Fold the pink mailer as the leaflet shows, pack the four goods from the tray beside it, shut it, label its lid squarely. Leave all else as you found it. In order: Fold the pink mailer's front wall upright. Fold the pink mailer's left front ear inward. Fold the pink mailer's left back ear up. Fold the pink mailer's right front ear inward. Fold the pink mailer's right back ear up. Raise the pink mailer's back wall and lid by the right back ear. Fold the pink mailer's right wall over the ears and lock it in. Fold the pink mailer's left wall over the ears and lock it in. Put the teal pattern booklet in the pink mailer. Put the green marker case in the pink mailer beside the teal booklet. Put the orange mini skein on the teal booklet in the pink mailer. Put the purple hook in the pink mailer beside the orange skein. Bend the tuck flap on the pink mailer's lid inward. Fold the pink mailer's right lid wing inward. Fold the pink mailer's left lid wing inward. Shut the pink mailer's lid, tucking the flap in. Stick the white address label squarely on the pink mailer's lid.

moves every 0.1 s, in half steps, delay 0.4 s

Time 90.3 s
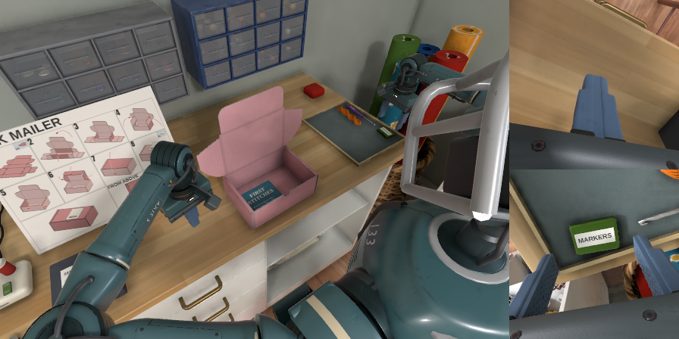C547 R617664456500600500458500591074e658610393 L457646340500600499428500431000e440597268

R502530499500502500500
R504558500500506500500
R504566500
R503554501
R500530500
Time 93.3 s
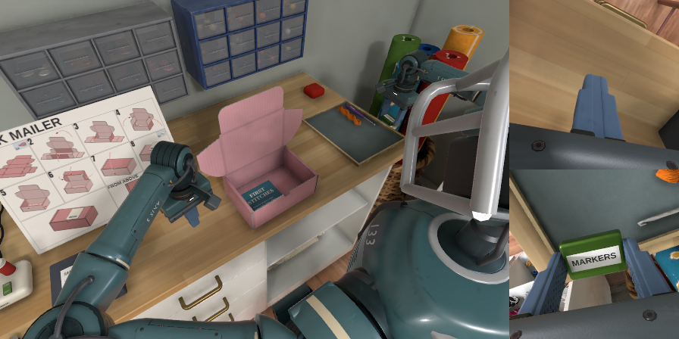C547 R612659453500600500460500592055e657607393 L457646340500600499428500431000e440598268

R385480428498494501500
R385480428498494501500e434478529
R382480425498494501500e423474529
R384480424500492500500
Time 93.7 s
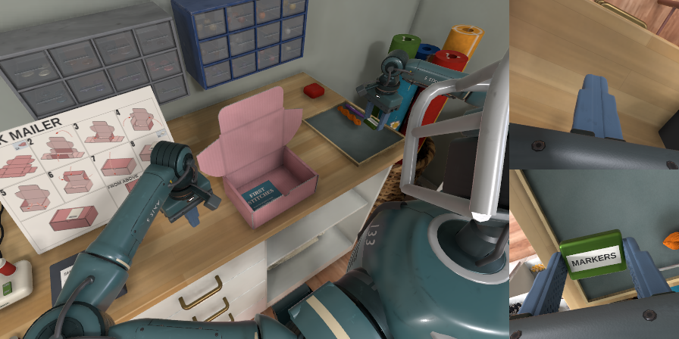C547 R589654438500600501456500590055e650605397 L457646340500600499428500431000e440597268

R384484424500492500500
R385490426500494500500
R383496422498494501500
R386498423499492503500e394484503
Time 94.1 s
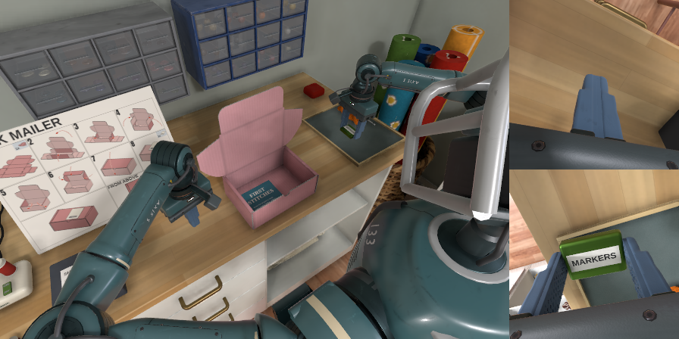C547 R564650423500600500452500588055e634600403 L457646340500600499428500431000e440597268

R391498426501492502500
R400504433500494500500
R425522449
R455546470499498503500
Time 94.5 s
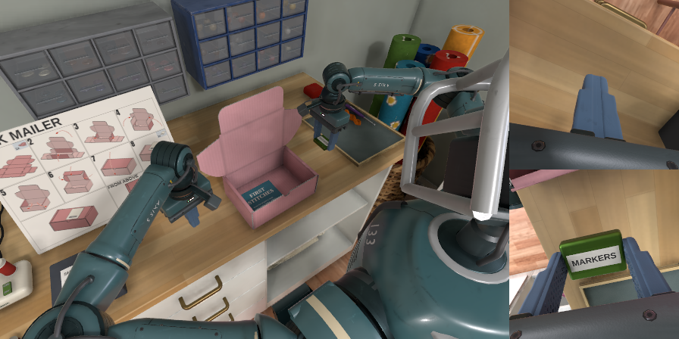C547 R540648407501600500448501585055e612597406 L456646340500600499428499431000e440597268

R478576487
R492596496
R500604500
R501596502 L500500500
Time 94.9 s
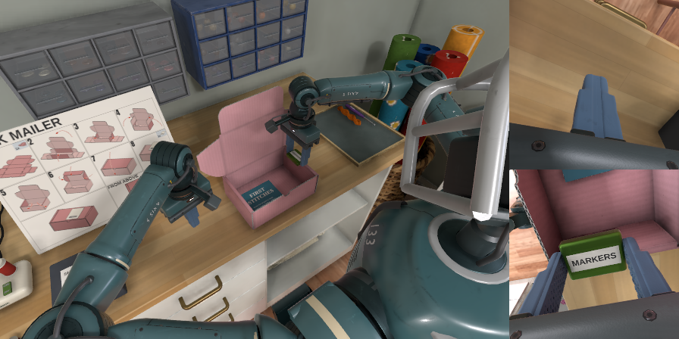C547 R521651394501600500445500583055e596598404 L456646340500600499428500431000e440597268

R501570502
R500542500
R500518500
R500506500
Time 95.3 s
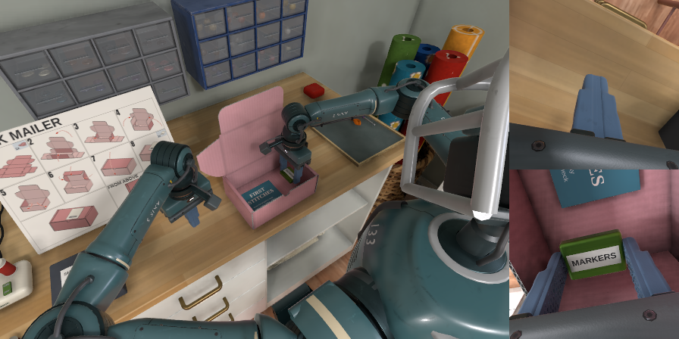C547 R520670393500600499444500583055e594608405 L456646340500600499428500431000e440597268

hold
hold
R500500500499500498510
hold
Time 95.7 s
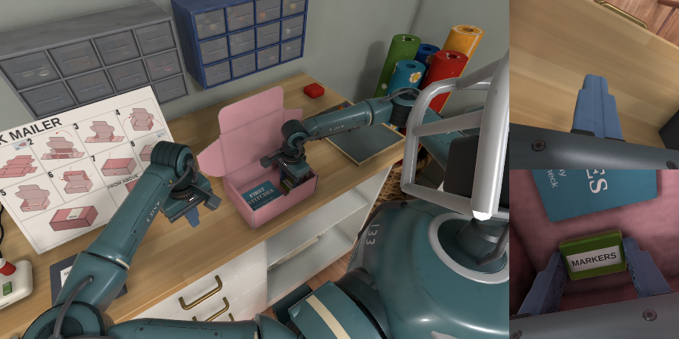C547 R520678393499600500444500583055e594611405 L457646340500600499428500431000e440597268

R500500500500500500500
hold
R500482500
R500450500e502470499
R500416500e506450498
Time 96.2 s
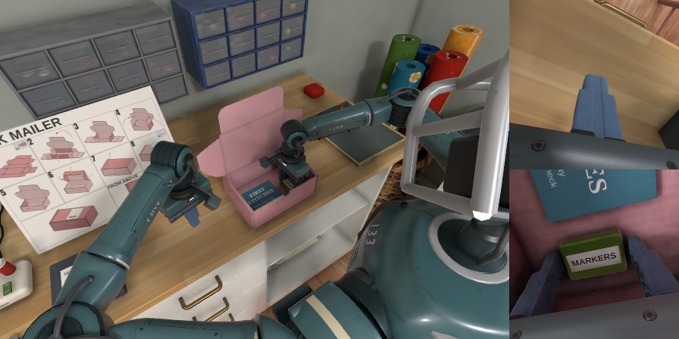C547 R520678393500600500444500583065e593611405 L457646340500600499428500431000e440597268

R500390500
R511396507500504500500
R530422518500510500500
R560454540499520498476
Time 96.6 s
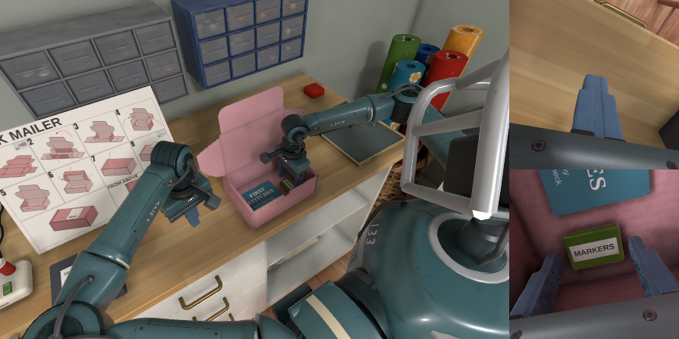C547 R520669394500600500444500583065e594606405 L457646340500600499428500431000e440597268

R588474559499532498500
R607484575500540500500
R614488581502544499500
R610494589502548499500
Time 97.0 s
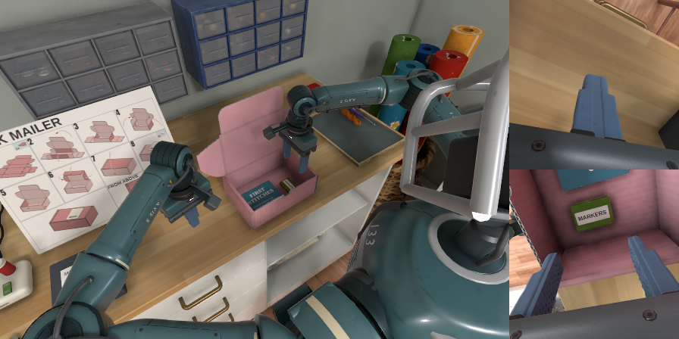C547 R526652398500600500451500587059e601598405 L456646340500600499428500431000e440597268

R600502597501554502500e591508487
R588512610501560504500e572506486
R575520619505564507500
R566526625505564509500
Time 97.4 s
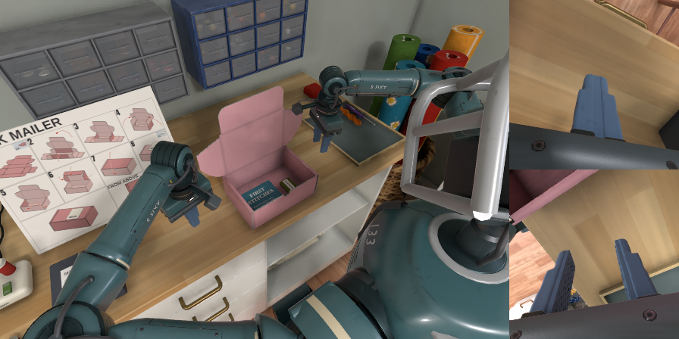C547 R549649414500600501480499598041e624599405 L457646340500600499428500431000e440597268

R563530628505566509500
R563530628505568509500
R560530625505568509500
R560530627505566509500
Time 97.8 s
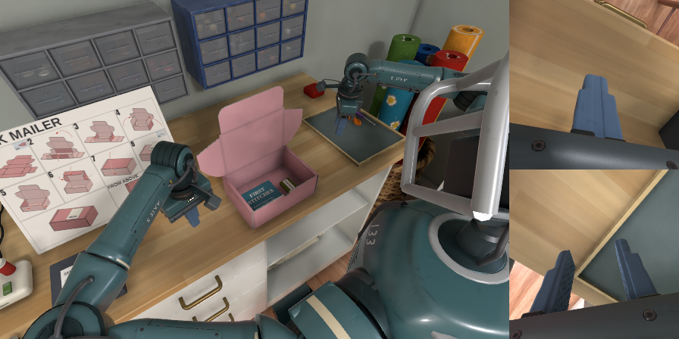C547 R566653438496600503525498597041e636602403 L457646340500600499428500431000e440597268

R559530629505566509500
R554528614505560509500
R540522590505548507500
R525514555503530503500
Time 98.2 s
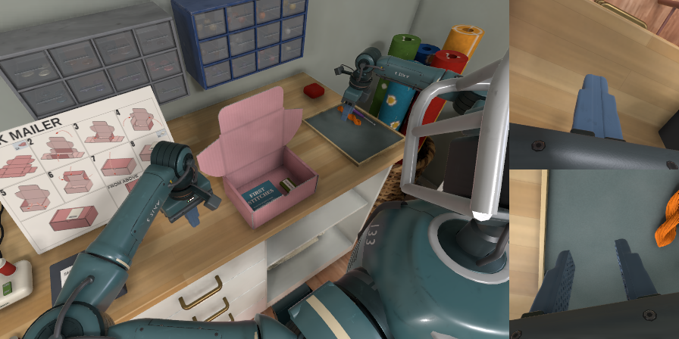C547 R580659465493599510568498573041e635605404 L457646340500600499428500431000e440597268

R507506525
hold
hold
R498500501
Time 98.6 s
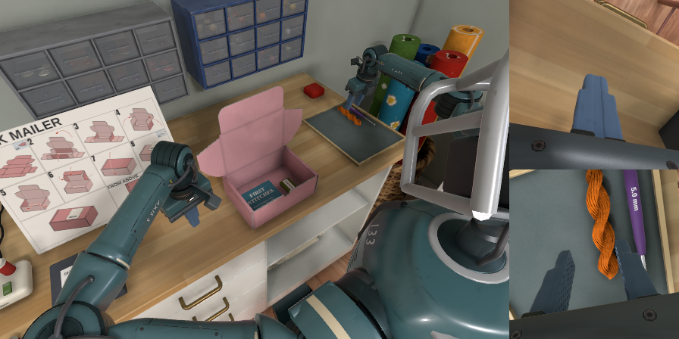C547 R590663483493599515589500545041e624609406 L457646340500600499428500431000e440597268

hold
hold
hold
hold
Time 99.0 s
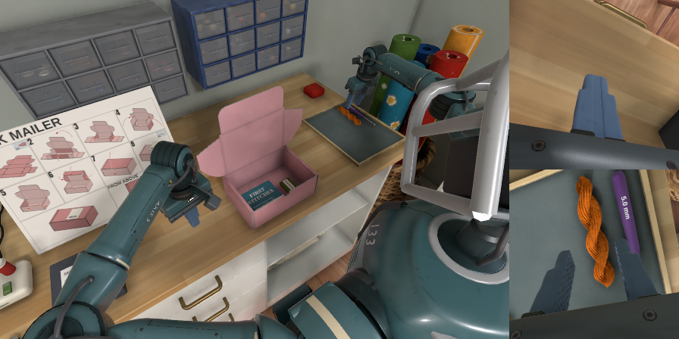C547 R590663484493599515589499545041e623609407 L457646340500600499428500431000e440597268

R498500501
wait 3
R498532501501502502500
R498562501
R500570500
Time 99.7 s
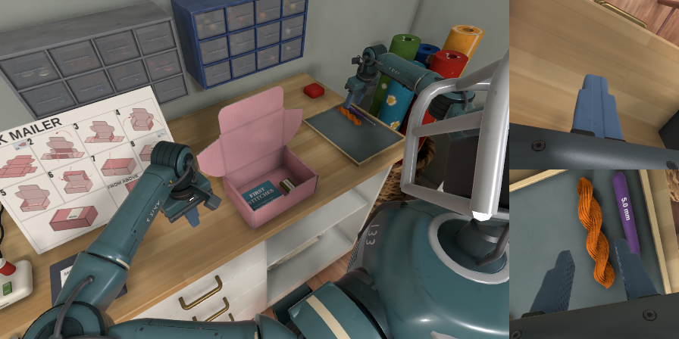C547 R589663484493599515589499545041e623609407 L457646340500600499428500431000e440597268

R500556500
R500532500
hold
hold
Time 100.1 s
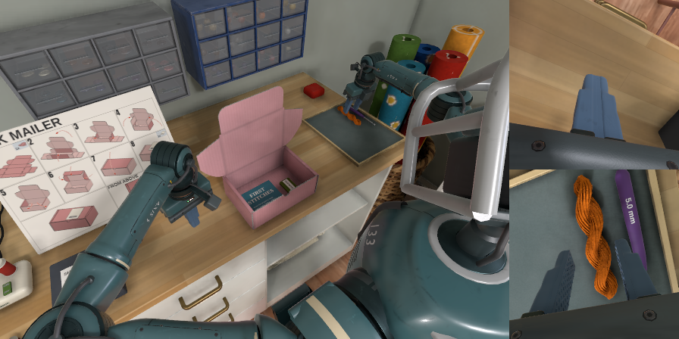C547 R589673484492598516590500544041e623613407 L457646340500600499428500431000e440597268

R500500500500500500495
hold
R500500500500500500473
hold
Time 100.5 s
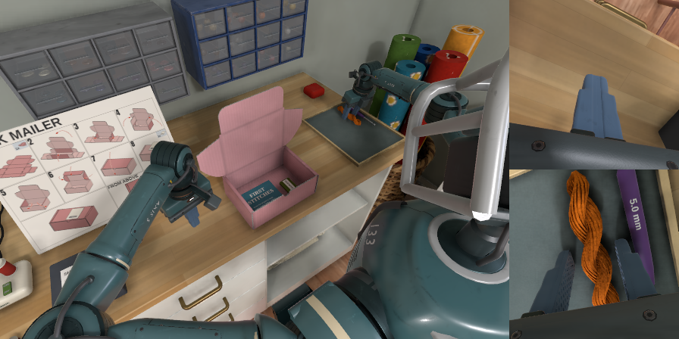C547 R589677484492598516590500544041e623615407 L457646340500600499428500431000e440597268

hold
hold
hold
hold
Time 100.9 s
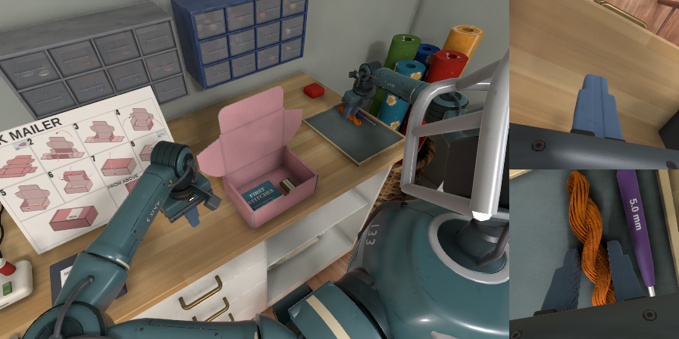C547 R589677484492598516590500544018e623615407 L457646340500600499428500431000e440597268

hold
R503500501
hold
hold
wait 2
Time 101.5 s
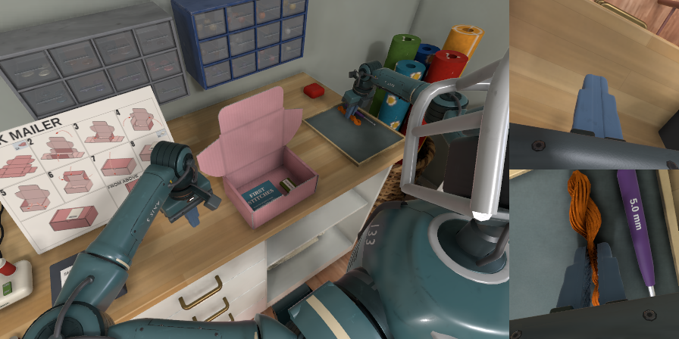C547 R589677484492598516590500544009e623615407 L457646340500600499428500431000e440597268

hold
hold
hold
R502500499
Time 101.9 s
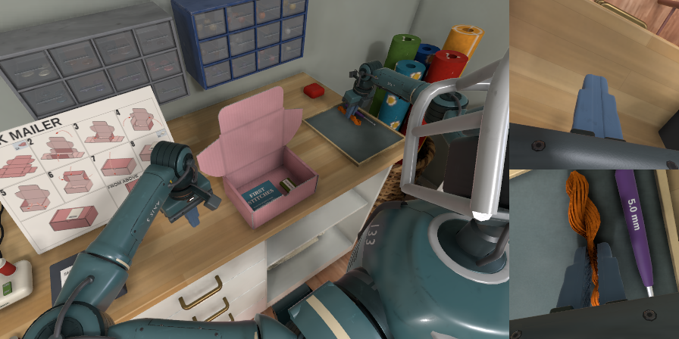C547 R589677485492598516590500544009e623615407 L457646340500600499428500431000e440597268

hold
hold
hold
R499472503500498500500
R498444501
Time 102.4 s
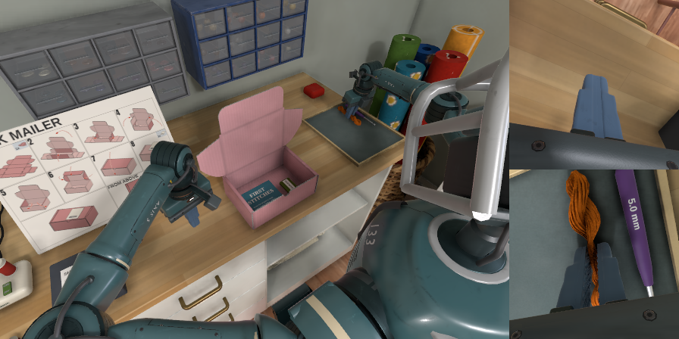C547 R590677484492598516590500544009e623615407 L457646340500600499428500431000e440597268

R495418493500496500500
R490414480499490498500
R475430452499474496500e539460490
R462456420498458494500e555470486
R449472393497444493500e555482486
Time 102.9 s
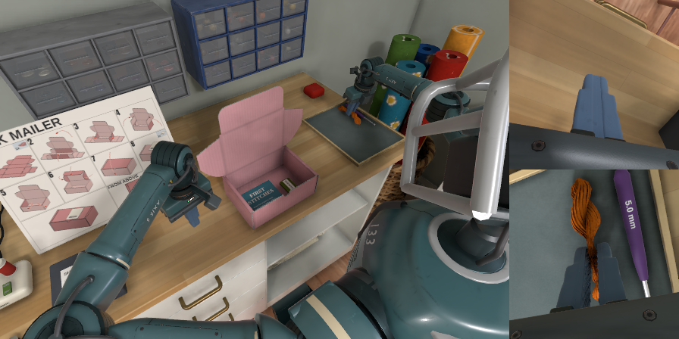C547 R589670485492598516589500545009e624611407 L457646340500600499428500431000e440597268

R439478378495436491500e540486487
R435480373495432491500
R436480368495430491500
R436480368495432491500
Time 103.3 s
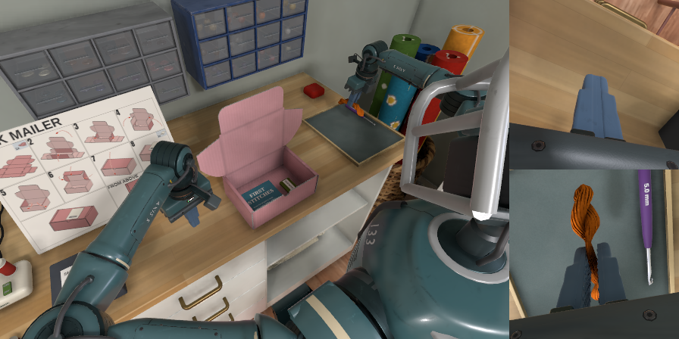C547 R583657473492599513577498564009e634604404 L457646340500600499428500431000e440597268

R436480370494432489500
R431482374495434491500
R426482376495436493500e454478509
R415488387495446498500
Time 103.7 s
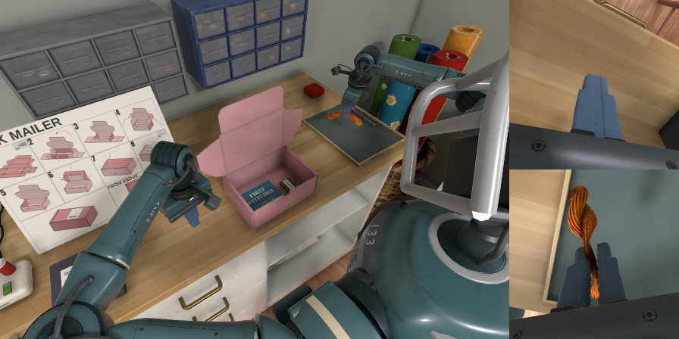C547 R570653446494600506538497592009e637602403 L457646340500600499428500431000e440597268

R402492392494452502500
R391496404494462507500
R385498409495468510500
R382500412493472511500
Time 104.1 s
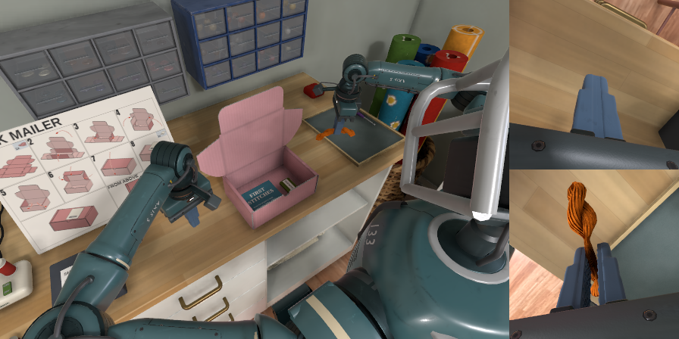C547 R555649420498600502493498600009e628598404 L457646340500600499428500431000e440597268

R382500412493470511500e399496493
R383500416496472512500
R389502420496474512500
R411514433497478510500
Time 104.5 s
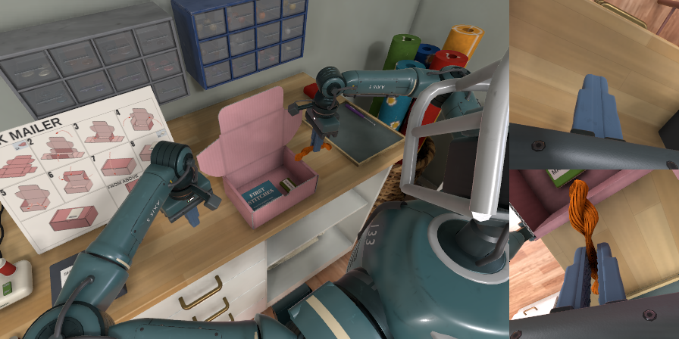C547 R532648401494600497467500594009e608598406 L457646340500600499428500431000e440597268

R436530454498484507500
R466562478500492504500
R485590493
R496602500498500501500
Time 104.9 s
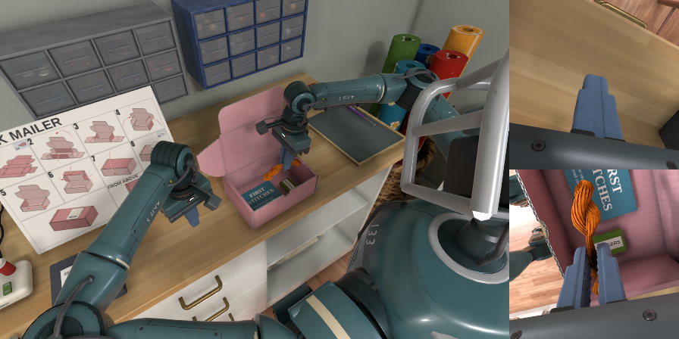C547 R509648383487599492449501586009e588598402 L457646340500600499428500431000e440597268

R500598500
R501572502
R501544502
R501520502
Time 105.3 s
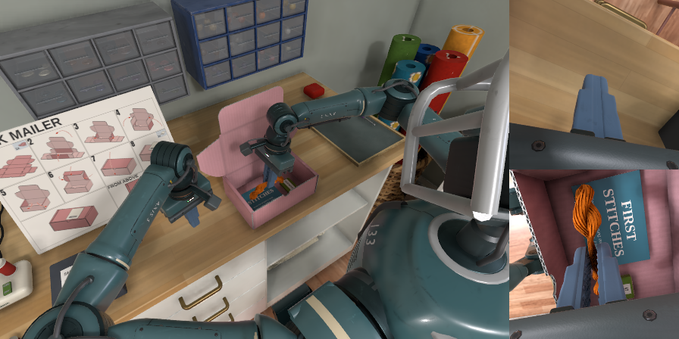C547 R502663379486599491444500583009e583607402 L457646340500600499428500431000e440597268

R500506500
hold
hold
R500500500500500500525
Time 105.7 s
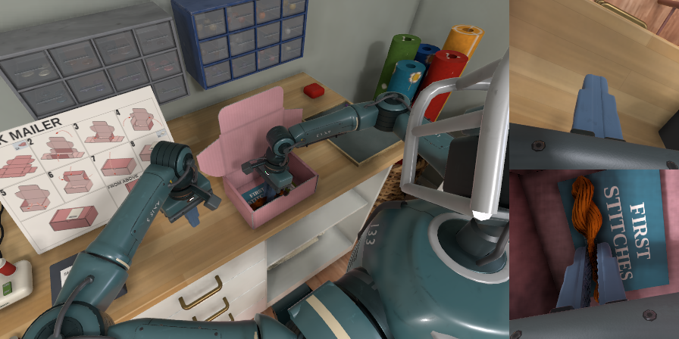C547 R502676379486598490444500583009e583613402 L457646340500600499428500431000e440597268

hold
hold
hold
hold
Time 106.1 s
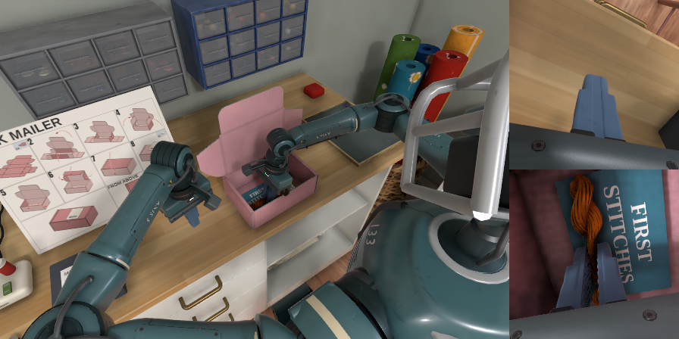C547 R502677379486598490444500583011e583613402 L457646340500600499428500431000e440597268

hold
R500482500
R500450500
R502416499
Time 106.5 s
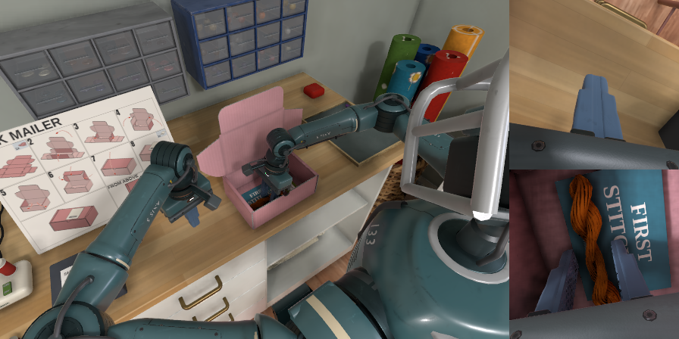C547 R502677379486598490444500583034e583613402 L457646340500600499428500431000e440597268

R502394499e503442497
R514402510502502499500e517442500
R535434525501508497500
R565464548502516493491
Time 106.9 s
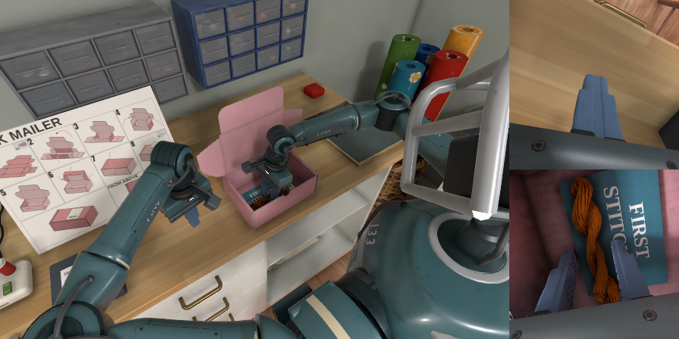C547 R502670379485598490444500583034e584608402 L457646340500600499428500431000e440597268

R592482568503524490500
R609488581505528490500
R618490586505528490500
R618490586504528488500
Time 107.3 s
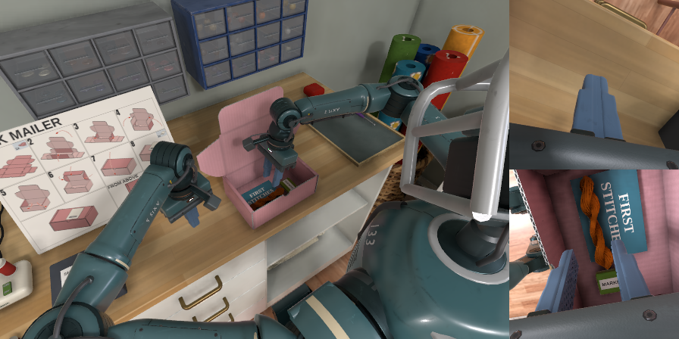C547 R507653382486599492447500585034e590599403 L456646340500600499428500431000e440597268

R620492587504530488500e602494498
R612494588503532490500e595496492
R606498595504534494500
R596506603504540499500
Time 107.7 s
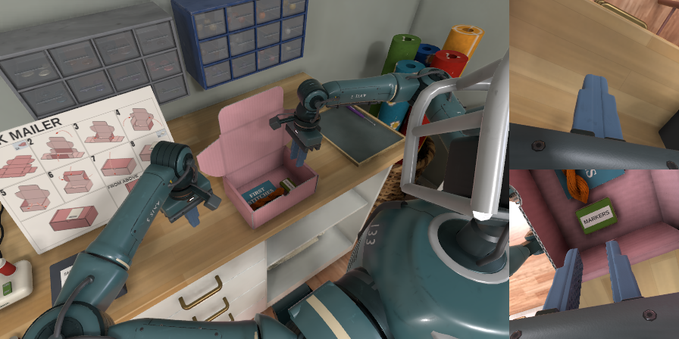C547 R530650399492600497465500594025e612598406 L457646340500600499428500431000e440597268

R585514613506546504500
R577520621506552511500
R569524621507552512500
R566526625507554514500
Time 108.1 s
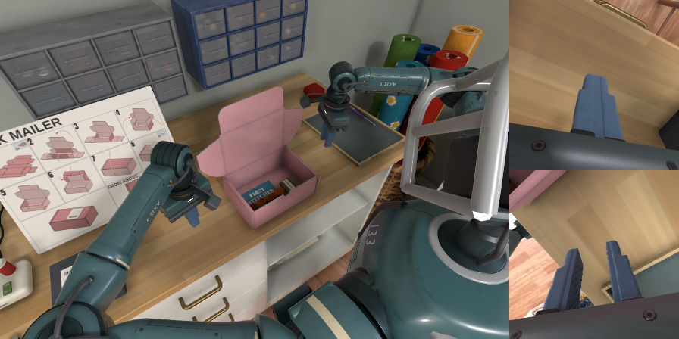C547 R553649418497600500488499599025e631599404 L457646340500600499428500431000e440597268

R564526625507554514500e514512497
R565526627507554514500e506506498
R564524625507554514500e491514505
R564526625507554514500e478518510
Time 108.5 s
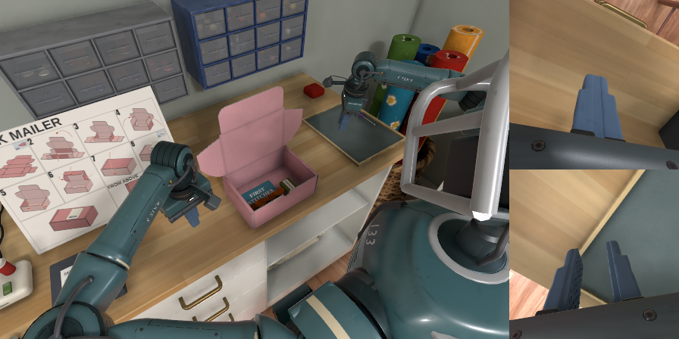C547 R570653443491599506525496597025e641604402 L457646340500600499428500431000e440597268

R565526627508554516500e463520516
R558524615507548514500e449516519
R541518587506538511500
R524510557505524507500
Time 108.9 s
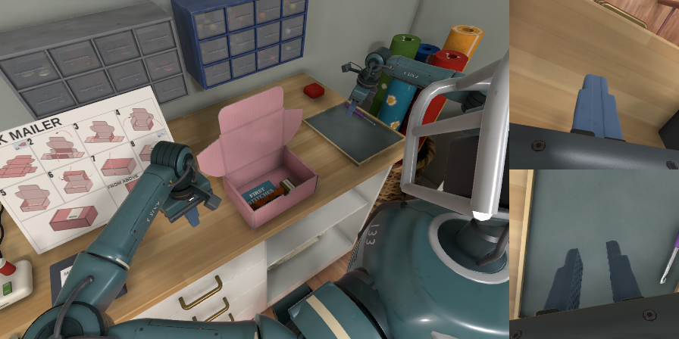C547 R584658469485598516561496579025e639607402 L457646340500600499428500431000e440597268

R508504527503510503500
hold
hold
hold
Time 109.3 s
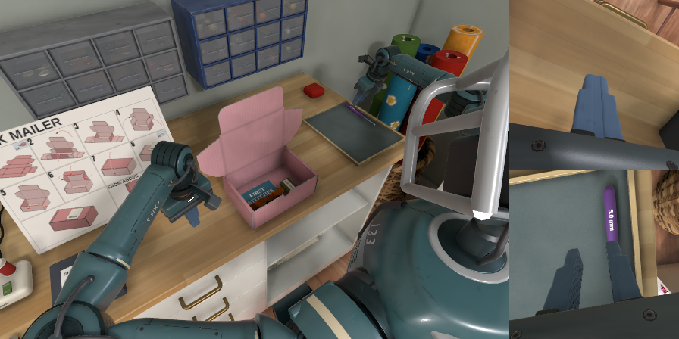C547 R596663490483595525583500556025e629610406 L457646340500600499428500431000e440597268

hold
hold
R498498501
hold
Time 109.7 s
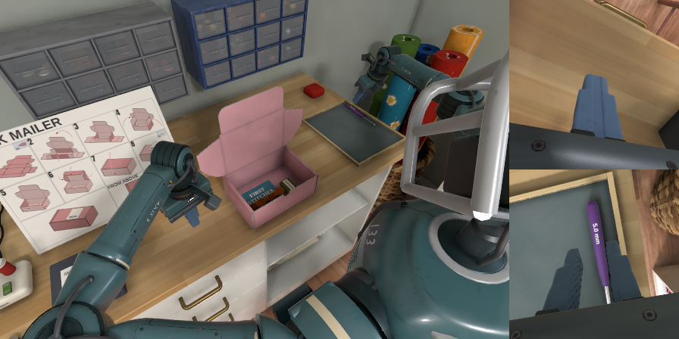C547 R597663492483595526584500554025e628610406 L457646340500600499428500431000e440597268

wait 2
R502532495500504500500
R504562494500508500500
R505572496
R502556499500504500500
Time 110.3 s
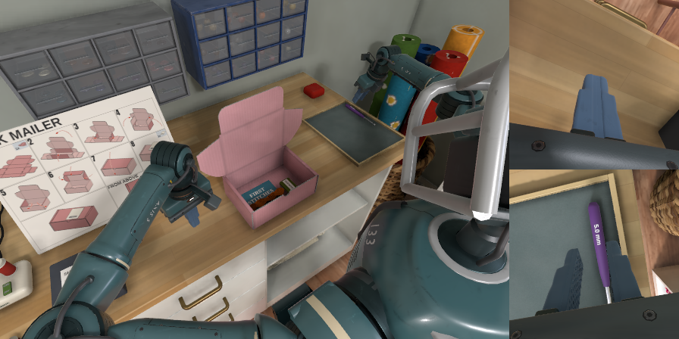C547 R596663492483595526584500554025e628610406 L457646340500600499428500431000e440597268

R500532500
hold
R500500500
R500500500500500500497
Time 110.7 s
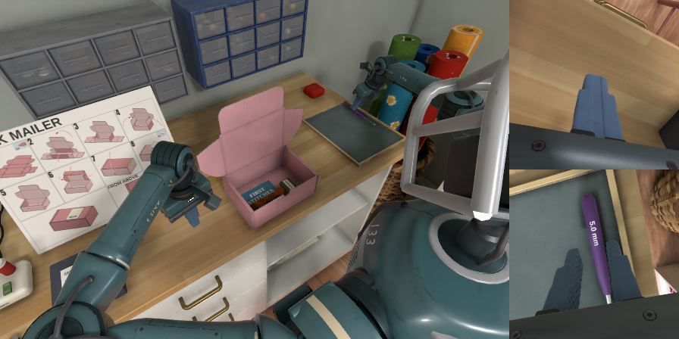C547 R597674491484595527586500551025e630615405 L457646340500600499428500431000e440597268

hold
R501500502500500500485
R503500501
hold
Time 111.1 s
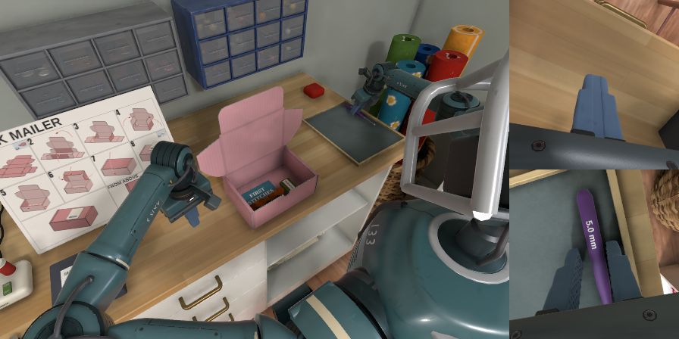C547 R597677491484595527586500550024e630616405 L457646340500600499428500431000e440597268

hold
hold
hold
hold
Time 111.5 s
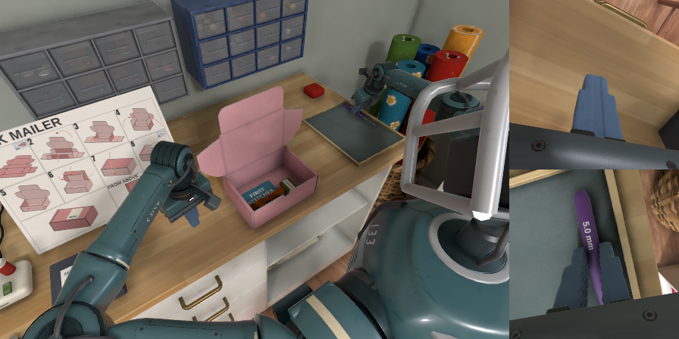C547 R597677491485595527586500550012e629616406 L457646340500600499428500431000e440597268

R501500502
hold
R500500500
hold
R500496500
R502474499500498500500
R501446497
R497420493500496500500
R492414484499492498500
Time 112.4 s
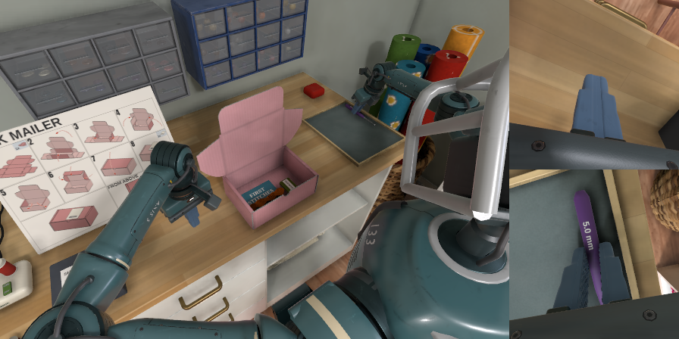C547 R597677491485595527586500550012e629616406 L457646340500600499428500431000e440597268

R475432456496480495500
R459458426495468491500
R445474399495456487500
R436480385495448487500
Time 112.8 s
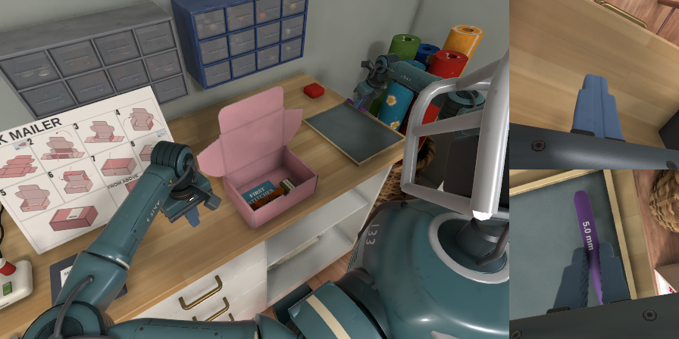C547 R597665491484595527585500552012e632610405 L457646340500600499428500431000e440597268

R430482375493444486500e524484489
R431484372491444486500e511484494
R431484374490444485500e496484500
R431484374492442484500e484484504
